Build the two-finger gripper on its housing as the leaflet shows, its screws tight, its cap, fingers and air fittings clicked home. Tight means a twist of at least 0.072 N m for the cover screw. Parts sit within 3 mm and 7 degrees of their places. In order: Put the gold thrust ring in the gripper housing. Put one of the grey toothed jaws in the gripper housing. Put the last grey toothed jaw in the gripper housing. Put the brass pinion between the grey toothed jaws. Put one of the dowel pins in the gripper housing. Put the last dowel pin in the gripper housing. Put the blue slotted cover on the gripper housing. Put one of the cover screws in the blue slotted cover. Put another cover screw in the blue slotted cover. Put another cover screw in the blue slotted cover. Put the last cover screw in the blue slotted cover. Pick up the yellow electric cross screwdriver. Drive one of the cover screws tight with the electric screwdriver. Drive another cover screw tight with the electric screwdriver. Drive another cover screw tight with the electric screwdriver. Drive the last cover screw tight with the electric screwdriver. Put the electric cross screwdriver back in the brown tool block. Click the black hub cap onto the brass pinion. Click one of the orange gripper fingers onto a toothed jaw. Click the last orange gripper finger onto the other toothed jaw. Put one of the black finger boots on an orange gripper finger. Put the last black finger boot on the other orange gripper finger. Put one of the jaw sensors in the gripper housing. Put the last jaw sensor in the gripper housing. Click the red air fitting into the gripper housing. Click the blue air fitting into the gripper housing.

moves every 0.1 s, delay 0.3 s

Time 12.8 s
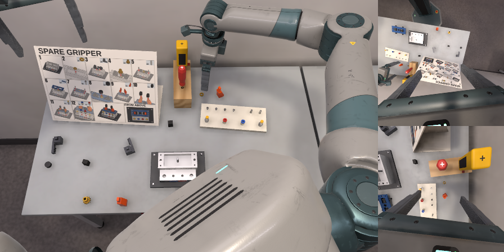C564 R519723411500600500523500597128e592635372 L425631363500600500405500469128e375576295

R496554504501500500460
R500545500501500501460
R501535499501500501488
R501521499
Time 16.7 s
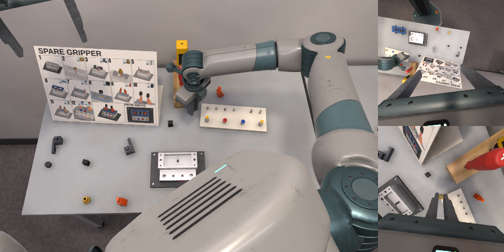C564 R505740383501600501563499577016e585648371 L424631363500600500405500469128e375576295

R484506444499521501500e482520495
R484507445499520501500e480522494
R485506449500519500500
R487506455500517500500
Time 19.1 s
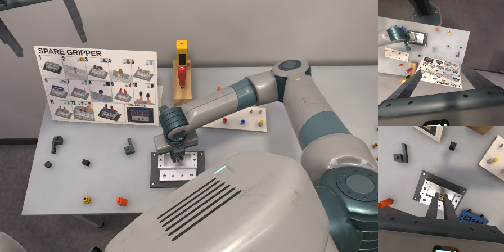C564 R492746339500600499596500528016e571667365 L424631363500600500405500469128e375576295

R501506499
R501506499
R501506499
R501507499
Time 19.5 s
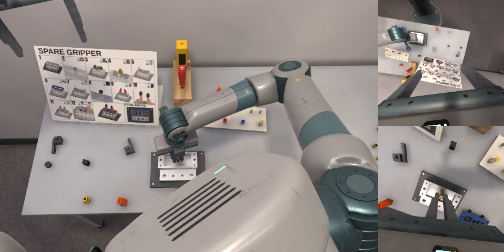C564 R492747339501600499596500528016e572668365 L424631363500600500405500469128e375576295

R501507499
R501507499
R501506499501500500500
R501506499
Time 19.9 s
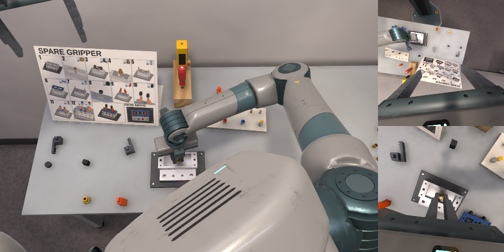C564 R492750339500600499596500528016e572669364 L424631363500600500405500469128e375576295

R501506499
R501506499
R501506499
hold
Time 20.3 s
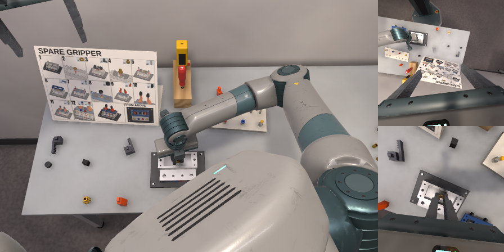C564 R492753339500600500596500528016e572671363 L424631363500600500405500469128e375576295

R501499499
hold
hold
hold
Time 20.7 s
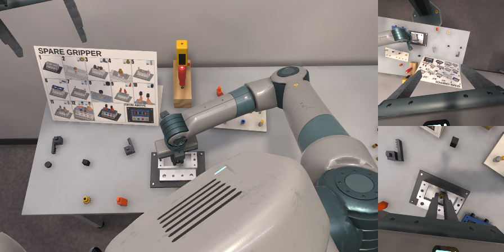C564 R492754339500600500596500528016e572671363 L424631363500600500405500469128e375576295

hold
hold
R501499499500500500510
hold
R500498499
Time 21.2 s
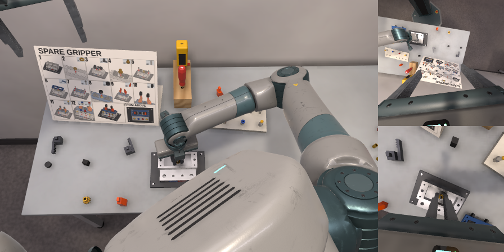C564 R492754339500600500596500528016e572672363 L424631363500600500405500469128e375576295

R500490500
R499479500
R492467502500499500500
R481462504500498500500
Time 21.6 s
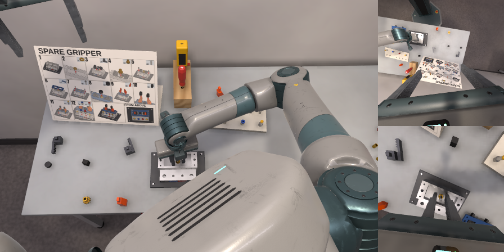C564 R492754339500600500596500528026e572672363 L424631363500600500405500469128e375576295

R465468509500497500500
R451479513500497500500
R442493515500496500500e446491502
R439502516500496500506e443494497
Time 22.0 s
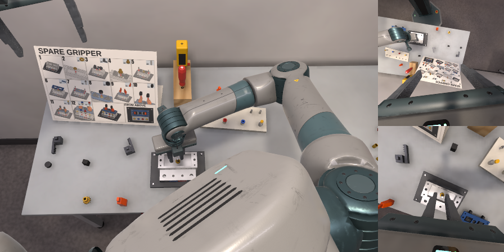C564 R489745339500600500596500529026e569667365 L424631363500600500405500469128e375576295

R440510516500496500500e445497493
R443514516501496501500
R449517514501497501500
R456518512501497501510
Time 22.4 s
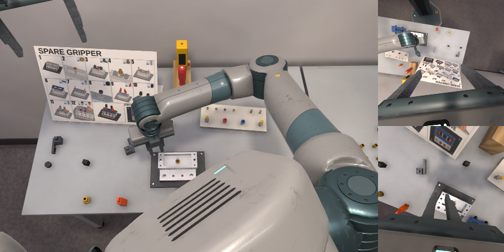C564 R474740344500600500595500533026e552664366 L424631363500600500405500469128e375576295

R466518509
R476517507501498501500
R487512504
hold
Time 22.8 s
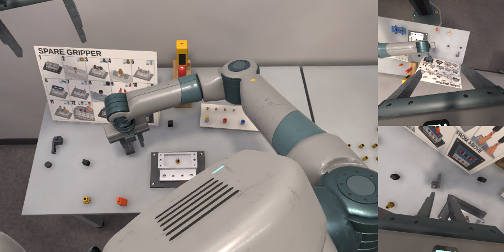C564 R452746350501600499593499537042e535665362 L424631363500600500405500469128e375576295

R500501500
hold
hold
R500510499500499501500
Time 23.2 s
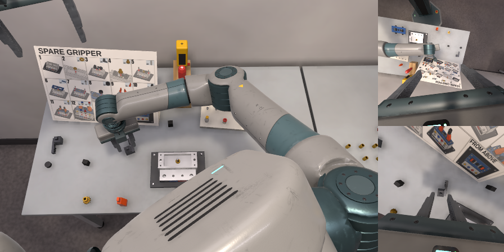C564 R445751352501600500592499539042e528666358 L424631363500600500405500469128e375576295

R500520499
R501525499
R501520500
R501512500
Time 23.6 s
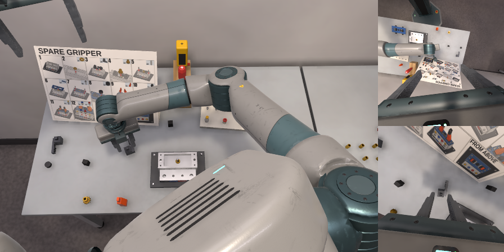C564 R445751352500600500592500539042e528667358 L424631363500600500405500469128e375576295

hold
hold
hold
R501499499500500500473
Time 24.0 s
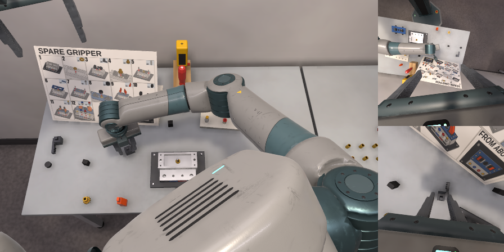C564 R445759352500600500592500540042e528671355 L424631363500600500405500469128e375576295

hold
hold
hold
hold
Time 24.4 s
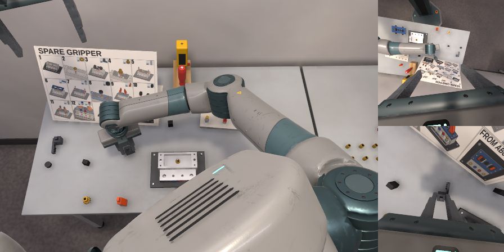C564 R445760352500600500592500539029e528671355 L424631363500600500405500469128e375576295

hold
R505486499500495500500e502490507 L497512499500505500500
R509474498500489500500 L491526499500511500500
R516466497500483500500 L485541498500517500500
R523467493500480500500 L482547498500520500500
R530471492500479500500 L481551498500522500500
R535475491500479500500 L481552498500523500490e486531497
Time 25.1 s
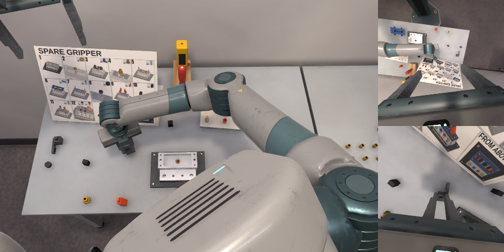C564 R446756352500600500590500544023e529669357 L423634363500600500404500474128e374578295

R538479490499478499500 L482551498501523500500
R540482490499478499500 L482551498501522501483
R540485490499478499500 L482551498501522501500
R541488490500479499500e532486512 L481552498500522501493
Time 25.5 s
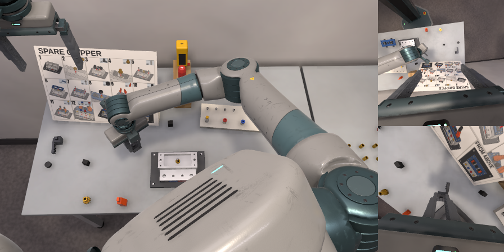C564 R454746349499600501576500564023e538663364 L416652363500600499400500499128e368589293

R541489490500479499500e531485511 L480552498500523500500
R542491490500479500500 L481552499500523500493
R542493489499478500500 L481551499501523500500e493528495
R542495489500478500500 L481551498501522500493e494526495
